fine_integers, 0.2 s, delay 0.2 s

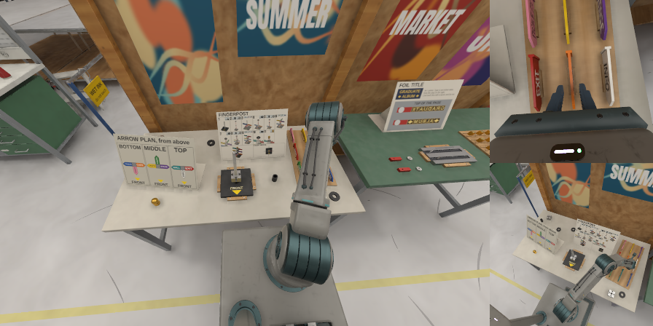R 654 -312 65, 41 -3 -91, -8 -100 0, 30. Base. Camera -4 146 833, 61 -3 -80, -6 -100 0
65435,-31154,6467,30586,-1193,6490,3028,0,0,0

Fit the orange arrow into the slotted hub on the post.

67337,-31352,3497,30591,-1073,6483,3028,2,0,0
